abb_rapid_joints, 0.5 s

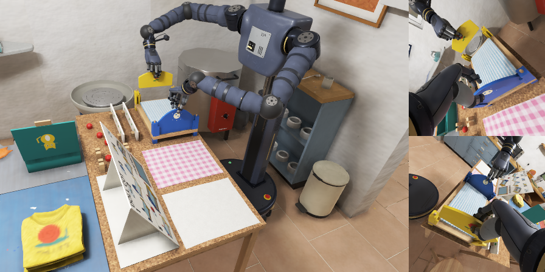R joints 65 77 -80 94 120 -63 -76, 452 -364 203, 0 0 -100, 17 99 0, 2, tips 16 36 124, 24 54 125, 6 54 125, -10 38 59, -21 38 54. L joints 57 21 -72 92 73 -56 -42, 504 -60 176, 24 -7 -97, 14 99 -3, 26, tips 14 -25 125, 24 -67 126, 5 -66 125, -9 -38 61, -21 -38 55. Torso joints 792. Base. Camera 1133 907 859, -52 -62 -58, -81 58 11
T_ROB_R: MoveAbsJ [64.6,76.9,-79.6,94.3,120.1,-62.5,-76.0], vmax, fine, tool0;
T_ROB_R: g_MoveTo 2.4;
T_ROB_R: Set_thumb [15.7,36.2,123.7];
T_ROB_R: Set_index [24.5,53.8,125.0];
T_ROB_R: Set_middle [5.9,53.5,125.2];
T_ROB_R: Set_ring [-9.8,37.8,58.9];
T_ROB_R: Set_little [-20.7,37.7,54.2];
T_ROB_L: MoveAbsJ [57.2,21.2,-72.0,91.9,72.7,-56.1,-41.8], vmax, fine, tool0;
T_ROB_L: g_MoveTo 26.3;
T_ROB_L: Set_thumb [14.4,-25.0,124.6];
T_ROB_L: Set_index [24.4,-66.6,125.6];
T_ROB_L: Set_middle [5.2,-66.1,125.2];
T_ROB_L: Set_ring [-9.3,-38.3,61.2];
T_ROB_L: Set_little [-20.9,-38.1,55.4];
Set_torso [792.3];
Set_base [0.0,0.0,0.0];

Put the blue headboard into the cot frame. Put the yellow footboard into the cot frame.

T_ROB_R: MoveAbsJ [64.6,76.9,-79.6,94.3,120.1,-62.5,-75.9], vmax, fine, tool0;
T_ROB_R: g_MoveTo 0.0;
T_ROB_R: Set_thumb [17.8,58.3,114.5];
T_ROB_R: Set_index [21.3,42.8,120.2];
T_ROB_R: Set_middle [5.2,42.6,118.9];
T_ROB_R: Set_ring [-10.0,37.7,58.5];
T_ROB_R: Set_little [-19.2,38.4,54.0];
T_ROB_L: MoveAbsJ [58.9,21.4,-71.0,93.4,73.5,-58.0,-40.2], vmax, fine, tool0;
T_ROB_L: g_MoveTo 36.0;
T_ROB_L: Set_thumb [14.9,-20.7,124.4];
T_ROB_L: Set_index [23.9,-72.2,125.5];
T_ROB_L: Set_middle [6.2,-72.5,125.2];
T_ROB_L: Set_ring [-10.3,-40.1,65.5];
T_ROB_L: Set_little [-21.0,-39.3,59.1];
Set_base [-0.2,0.0,0.0];
